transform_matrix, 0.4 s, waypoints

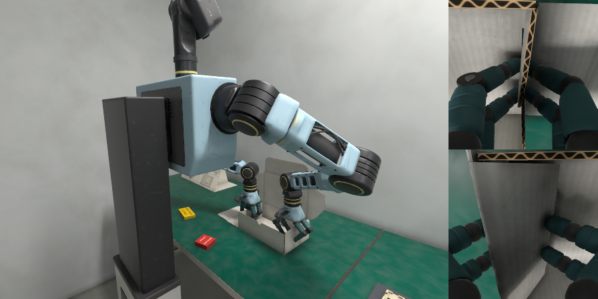R 394 -139 849, 0 -4 -100, 2 100 -4, 39, tips 19 -28 113, 19 27 111, -19 26 111, -19 -27 112. L 401 77 843, 3 -1 -100, 1 100 -1, 0, tips 17 4 130, 19 -8 130, -19 -6 130, -19 6 130. Base. Camera -298 -567 1337, 64 75 -19, 76 -65 -2
right matrix: -1.000 0.025 0.004 0.394 0.024 0.999 -0.042 -0.139 -0.005 -0.042 -0.999 0.849; gripper: 0.039; thumb: 0.019 -0.028 0.113; index: 0.019 0.027 0.111; middle: -0.019 0.026 0.111; ring: -0.019 -0.027 0.112
left matrix: -1.000 0.013 0.028 0.401 0.013 1.000 -0.006 0.077 -0.028 -0.005 -1.000 0.843; gripper: 0.000; thumb: 0.017 0.004 0.130; index: 0.019 -0.008 0.130; middle: -0.019 -0.006 0.130; ring: -0.019 0.006 0.130
base: 0.000 0.000 0.000

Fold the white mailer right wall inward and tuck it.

right matrix: -1.000 0.014 0.002 0.397 0.014 0.998 -0.059 -0.147 -0.003 -0.059 -0.998 0.844; gripper: 0.027; thumb: 0.019 -0.023 0.111; index: 0.019 0.020 0.109; middle: -0.019 0.019 0.108; ring: -0.019 -0.020 0.109
left matrix: -1.000 0.012 0.024 0.403 0.012 1.000 -0.002 0.080 -0.024 -0.002 -1.000 0.840; thumb: 0.019 -0.018 0.116; index: 0.019 0.027 0.106; middle: -0.019 0.027 0.105; ring: -0.019 -0.026 0.105
